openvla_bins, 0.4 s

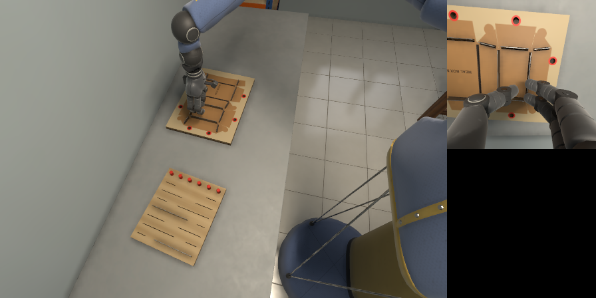R -98 -182 1057, 4 51 86, -31 83 -47, 11, tips 0 -17 177, 15 16 178, -15 16 178. Base. Camera 904, -4 -50 -86

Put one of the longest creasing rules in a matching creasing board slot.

108 202 84 128 129 131 18 128 128 128 128 128 128 128 128 128 128 128 128
